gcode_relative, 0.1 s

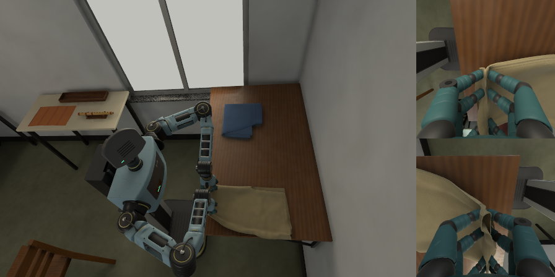R 342 -67 75, 0 5 -100, -100 0 0, 1, tips 18 -10 128, 19 7 127, -19 8 127, -19 -8 128. L 338 60 75, -1 -5 -100, 100 0 -1, 3, tips 18 10 128, 19 -10 129, -19 -8 128, -19 8 128. Base. Camera 540 -477 1326, -16 57 -81, 99 8 -13

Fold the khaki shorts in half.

T1 G91 G1 X7.5 Y-0.4 Z10.7 A0.0 B0.0 C0.0 S0.0
T2 G91 G1 X7.3 Y-0.4 Z10.8 A0.0 B0.0 C0.0 S0.0
